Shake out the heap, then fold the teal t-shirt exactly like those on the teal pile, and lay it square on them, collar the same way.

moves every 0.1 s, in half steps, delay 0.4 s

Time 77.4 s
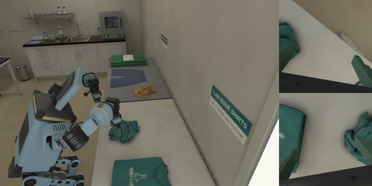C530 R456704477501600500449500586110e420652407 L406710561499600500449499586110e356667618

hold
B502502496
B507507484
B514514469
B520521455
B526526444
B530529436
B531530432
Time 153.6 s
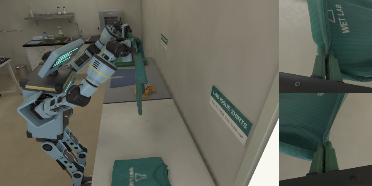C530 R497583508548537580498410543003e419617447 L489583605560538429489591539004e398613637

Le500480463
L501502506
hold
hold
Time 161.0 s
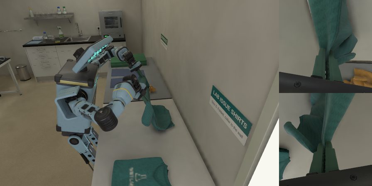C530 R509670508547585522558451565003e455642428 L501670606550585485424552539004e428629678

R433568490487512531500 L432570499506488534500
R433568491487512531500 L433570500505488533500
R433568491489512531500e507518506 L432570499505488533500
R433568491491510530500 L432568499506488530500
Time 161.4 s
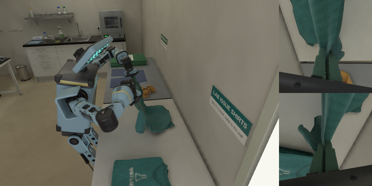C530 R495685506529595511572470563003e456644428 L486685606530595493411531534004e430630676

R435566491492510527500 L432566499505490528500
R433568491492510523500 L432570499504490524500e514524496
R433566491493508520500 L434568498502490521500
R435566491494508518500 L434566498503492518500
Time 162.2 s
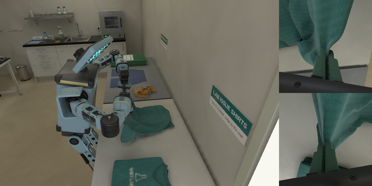C530 R466714504490600498586509551003e458655430 L458714603490600499402491519004e437639674

R436566492498506510500e490538496 L436568499502494510500
R436566492499504509500e488542497 L435566500501494508500
R436564492499504507500e486542497 L434564498501496508500
R433562491499502507500e487542499 L434562498501496508500
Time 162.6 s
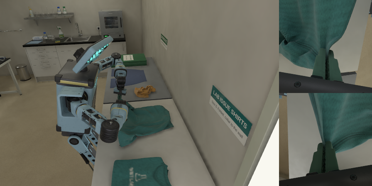C530 R453728503481598498587518546003e456663429 L444728602481598499403482514004e439648674

R431560492499500507500e486542502 L431560497501498506500
R431558492499500507500e486544502 L428560498501500506500e485570500
R433552491498500505500e484540504 L430554499501500506500e480568500
R436548492498500505500e486538504 L435548500e484558498
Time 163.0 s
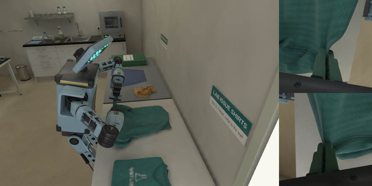C530 R439742502475597498588523542003e453672428 L431742601475597498404476510004e440658673

R447538494 L447536499502500504500e480552500
R458528494 L459528500e477546501
R471518497 L470520502e483530501
R484508498
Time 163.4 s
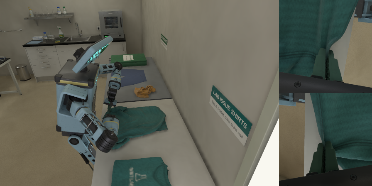C530 R425755500471596498587527541003e450681428 L417755600471596497405472509004e438671672

L491508504
hold
hold
hold
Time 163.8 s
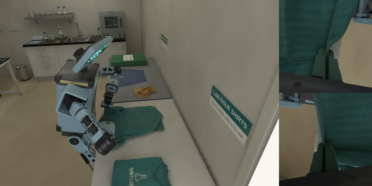C530 R416761499470595498587528541003e448686429 L408760599471596497405471509004e434680672

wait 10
R497502499499498503512 L493508505502500504511
hold
hold
R499506498500500500500
hold
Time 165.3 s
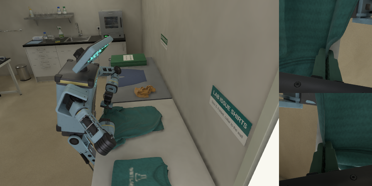C530 R416761499470595498587528541003e448686429 L408760599471596497405471509004e434680672

hold
R499504498498498501516 L501510502500500500516
hold
R500506500
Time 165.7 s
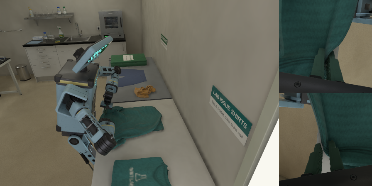C530 R416761499469595498586529541014e448686429 L407760599469595497405470509012e434680672

R503508501500500500500 L502514504
R502508499
hold
hold
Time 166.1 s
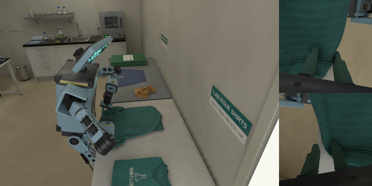C530 R415760499469595497586529542029e448686429 L407760599470595497405470510028e434680672

R511490500499500503506 L510498504503500501508
R522470501499500503519 L522478506503500503521
R535448507 L536452504
R547432508500498500518 L547432504501500502520
R557428511 L557430502
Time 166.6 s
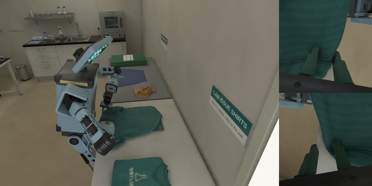C530 R415760499470595497586528542030e448686429 L407760599470595497405470510028e434680673

R561432511501496502516e527448506 L563432499501498502516
R564434512 L566434498503496501500e516444497
R565434514500496500512 L566432496502496499512e516446496
R560432514 L560428494e511450495
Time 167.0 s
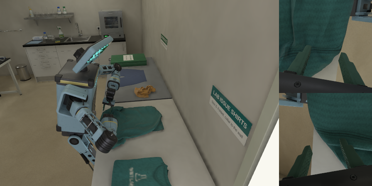C530 R423750500469595497586529542063e451679428 L415750600469595498405469509063e435672674

R553428512500498500505 L555428496500498500505e508454494
R551424513499500498500 L552424495502498499500
R547424515498500496505 L550422494503496497505
R545420514499500494500 L547418493501496493500
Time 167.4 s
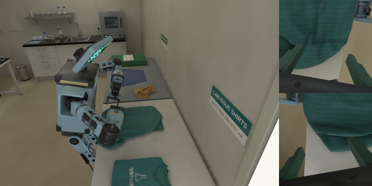C530 R438734503469595498585529544090e456668429 L430735600469595498405469506090e438660674

R545420514501502491505 L545418494501498491505
R543418514500502489500 L543418493502498488500
R539418514499502487503 L540418492502498488504e502450488
R533426512501502487500 L534424494502498488500e500452489
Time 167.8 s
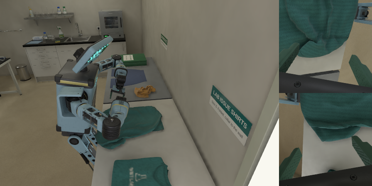C530 R449717506471596497585527545100e459659432 L442718598471596499404471504100e440650673

R526436511502502488500 L528434495502498490500e500460489
R519450509499502492500 L521450493501498493500
R514460507499502494500 L516460496501498493500
R508482503 L506482499
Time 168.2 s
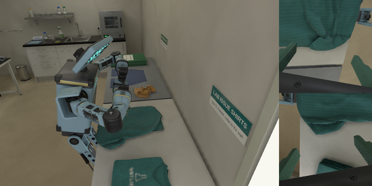C530 R459699509478598498588520544108e462649435 L451699597479598499402479502109e440639671

hold
hold
hold
R506500504500494500500 L510500502499508498500
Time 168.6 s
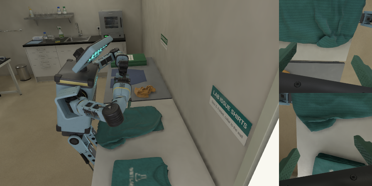C530 R463687511485599499589514542108e462642437 L456687596485599500401485500109e440633669

R517500508502486499500 L518500506497516499500
R527500512502480499500 L527500508497526499500
R535500516502474499500 L534500509497532497500
R536500519504470498500 L537500510497536497500
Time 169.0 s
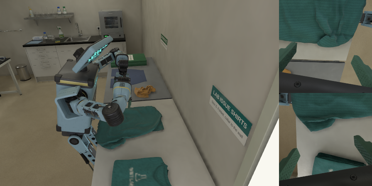C530 R464686511486599499589514543108e462641437 L457687596485599500401485501109e440632669

R536498519504470498500 L537498510497536499500
R536498517502470499500 L536498509497536499500
R536498517502472499500 L537500510497536497500
R536500519504472498500 L537500510497536497500e505502496
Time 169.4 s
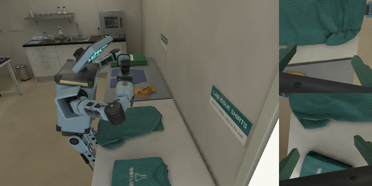C530 R470686514487599498581512558108e465642440 L463686597487599500403487522109e441634669

R536500519504470498500 L537498510497536497500e505500496
R536500517504470498500 L539498510497536497500e507504495
R536498517504472498500 L539498510496536500500
R536498519504472498500 L536498509496534500500
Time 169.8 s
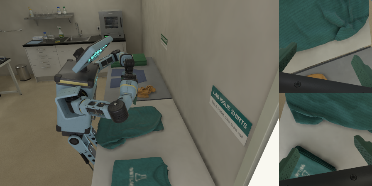C530 R478686518488599497566510575108e468643446 L471686600488599501413489548109e443636668

R536500519502470499500e511496526 L537500510497534497500
R536500519502470499500e510494524 L537498510497536497500
R536498519504470498500 L536498509497536497500
R536498517504472498500 L536498509497536497500
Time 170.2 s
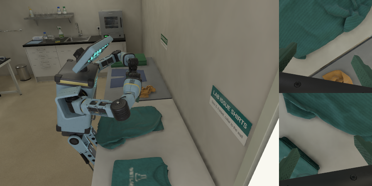C530 R486685522490599498547507588108e471644451 L480686602489599501430492571109e444637667

R536498517504472498500 L539498510497536497500
R536498519504470498500 L537500510497536497500
R535500520503470501500 L536500509497534497500
R533500516502474499500 L534498507497532497500
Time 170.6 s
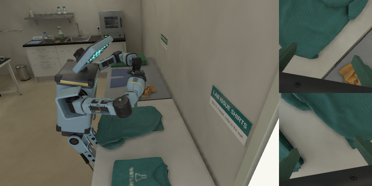C530 R494685526491600498526504597108e473644456 L488685604491600501452495587109e446639665

R530498513504478498500 L529498507497528499500
R522498510504484498500 L522498506499522498500e503494492
R514500507502488499500 L515500505499516498500
R507500506
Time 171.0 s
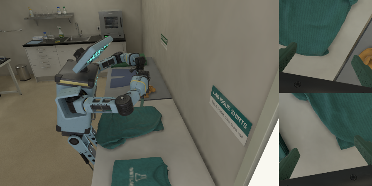C530 R502685530492600498504502600108e475644462 L496685606493600500477499597109e448640663

L503504501
hold
L500498500
hold
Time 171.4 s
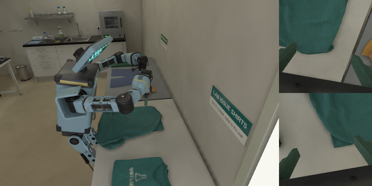C530 R507685532493600500492500600108e476644466 L501685607493600499492500600109e449639661

hold
R510520502500500496500 L507520506500500496497
R522542506501498491489 L514542513501500491488
R532566508501498487500 L521566519501500487500
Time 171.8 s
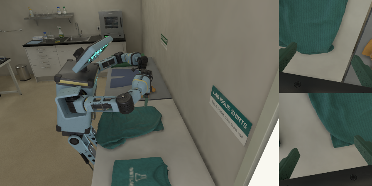C530 R507685532493600500492500600108e476644466 L501685607493600499492500600109e449640661

R540580513501500482488 L526582526501500482491
R545590514503500481500 L528590529501500482500
R545590514502500480492e502536506 L530588529501500482491
R544588512502500480500 L530588529502500480500
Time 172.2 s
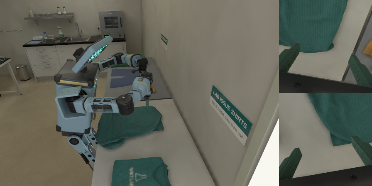C530 R510691533498600500491500600097e476646467 L503691609498600500492500600097e449642662

R544588512502500480491 L528590529502500480492e487536514
R545588514504500479500 L530588529502500480500e488534512
R545588514505500481493 L530586529500500480493e489538509
R540580511504498483500 L524580527501500482500
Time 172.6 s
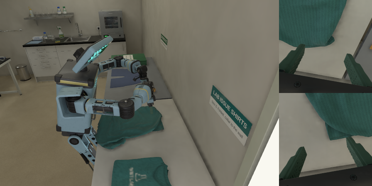C530 R520711536512599500492501600079e477655468 L509711615512599501492500600079e446651667

R535566511502498484497 L523568523502500484496
R527552508501500487500 L518554516502500488500
R520538507501500491500 L511538511501500491500
R512520502502500495500 L505518507
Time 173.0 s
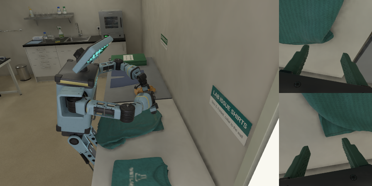C530 R529731538526597502492500600063e477665471 L515730621526597502492500600064e444660669

R504506500501500497500 L501506502
L500500500
hold
L500500500500498500500
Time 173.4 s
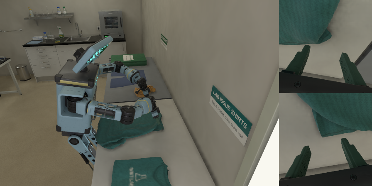C530 R535741540533594503491500600060e476671475 L518741625534594503492500600060e442666670

L500500500498492501500
R502500499 L502500499496484502500
L503500501495476504500
R503502501499500503500 L503502503493470505500
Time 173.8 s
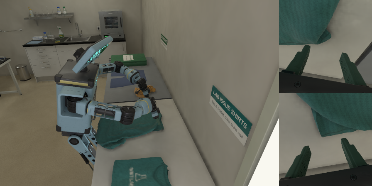C530 R535741540534594503491500600060e476672475 L518741625534594503492500600060e442666670

R504502500 L503502503493466505500
R504500500501500502497 L503502501494464507500
R504500498501502502500 L503502501494464507500
R504502498 L503502501493466505500
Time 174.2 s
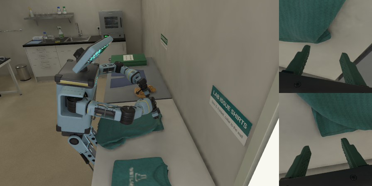C530 R535741540534594503491500600060e476672475 L519741625531595505478503597060e443666669

R503502501499500503500 L503502503493466505500
R504502500 L503502503493466505500
R504502500501500502500 L501502502492466506500
R504504498501500502500 L501502502492466506500
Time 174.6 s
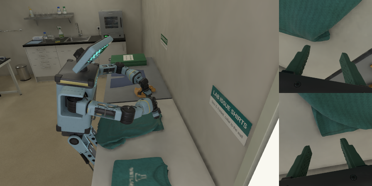C530 R536741539532595503492500600057e476672477 L519742625525596508452505588060e446668666

R504504498499500503500 L503504501493466505500
R504504500 L503506501494466507500
R504504500501500502500 L503506501494466507500
R504506500501500502497 L504504498493466505500
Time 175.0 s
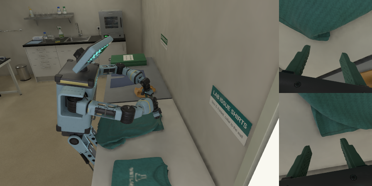C530 R537742540531595503492500600057e476672478 L520742626519598508430508571060e447669664

R504506500 L503504501493466505500
R504506500499500503500 L503506501493466505500
R506508499 L504510500493466505500
R506510499 L504510500493466505500
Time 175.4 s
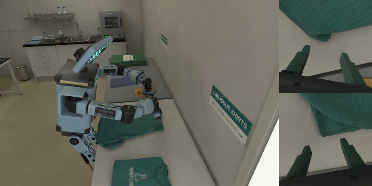C530 R538743539529596503492500600056e476673479 L521743626512599508414507550060e449670661

R506512499501500502500 L503512501493466505500
R504514500501500502497 L504514498493466505500
R504520500501500502500 L504522500493466505500
R509528501 L504528500493468505500
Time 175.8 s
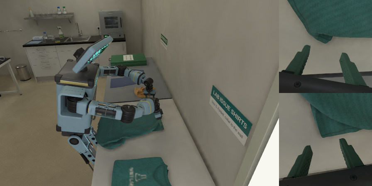C530 R539745539528596502492500600054e476674481 L521745626507600505403505525060e451672658

R509540501e496514526 L504540500495478504500
R507546501500500500500e495516528 L504548500499490503500
R504544500e493522525 L503548501500496500500
R501542502e493524520 L502544499
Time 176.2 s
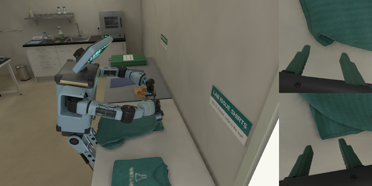C530 R540749539526596503492500600051e476676483 L522749626502600502400502499060e452674655

R503528501500500500500e495516515 L502532499
R502520499 L500522500
R502510499 L500512500
hold
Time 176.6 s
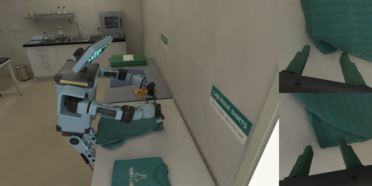C530 R542759539526597502492500600051e474680489 L523759626500600500400500491060e453679650

hold
hold
R500502500 L500502500
R500502500500500500489 L500504500500500500490
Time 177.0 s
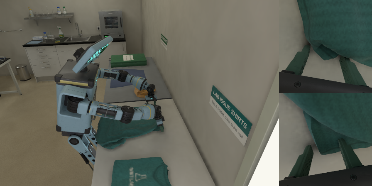C530 R542762539526597502492500600051e473682491 L523763626500600500400500491060e454682648

hold
L503504501500500500496
hold
R502502499
hold
R502502499500500500490 L503504501499500498490
